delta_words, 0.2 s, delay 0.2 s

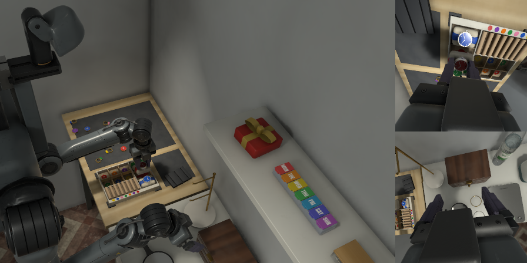R 88 1099 600, 52 81 27, 46 0 -89, 94. L -98 1303 1015, 0 100 0, -89 0 -45, 33. Base. Camera 1382, 7 73 68, 100 -10 0

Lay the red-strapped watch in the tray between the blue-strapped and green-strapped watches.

R right 0 L down 18 tipaway 0 close 8 B500500500
